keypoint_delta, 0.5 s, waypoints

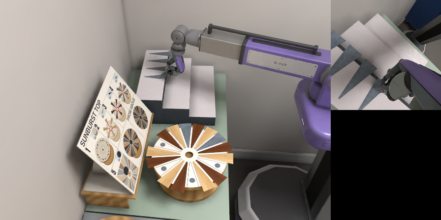R -27 918 1218, -71 70 6, 71 71 -1, 0, tips 15 42 122, 24 53 120, 5 52 122, -8 28 66, -16 31 57. Base. Camera 1109, -3 69 72, 100 4 0

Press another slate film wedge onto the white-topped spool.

R476429502500500500500500500t502514494i498493497m500494497r500500498l501500500 B500500500
